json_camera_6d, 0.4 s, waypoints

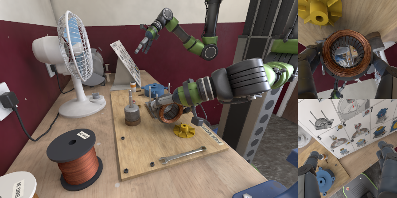R -47 -295 852, -54 72 44, 29 -34 90, 126, tips 0 -75 146, 12 74 147, -12 74 147. L 68 31 476, -38 36 85, -92 -7 -39, 91, tips 0 53 145, 12 -55 146, -12 -55 147. Base. Camera 322, -3 -90 -44
{"right": {"position": [-0.047, -0.295, 0.852], "rotation": [-0.794, -0.608, 0.027, 0.288, -0.337, 0.897], "gripper": 0.126, "thumb": [0.000, -0.075, 0.146], "index": [0.012, 0.074, 0.147], "middle": [-0.012, 0.074, 0.147]}, "left": {"position": [0.068, 0.031, 0.476], "rotation": [0.085, 0.929, -0.359, -0.919, -0.066, -0.389], "gripper": 0.091, "thumb": [0.000, 0.053, 0.145], "index": [0.012, -0.055, 0.146], "middle": [-0.012, -0.055, 0.147]}, "base": [0.000, 0.000, 0.000]}

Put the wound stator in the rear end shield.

{"right": {"position": [-0.046, -0.295, 0.852], "rotation": [-0.794, -0.608, 0.027, 0.288, -0.336, 0.897], "gripper": 0.126, "thumb": [0.000, -0.075, 0.146], "index": [0.012, 0.074, 0.147], "middle": [-0.012, 0.074, 0.147]}, "left": {"position": [0.069, 0.025, 0.472], "rotation": [0.084, 0.930, -0.358, -0.919, -0.067, -0.389], "gripper": 0.076, "thumb": [0.000, 0.000, 0.132], "index": [0.012, -0.008, 0.139], "middle": [-0.012, -0.009, 0.140]}, "base": [0.000, 0.000, 0.000]}
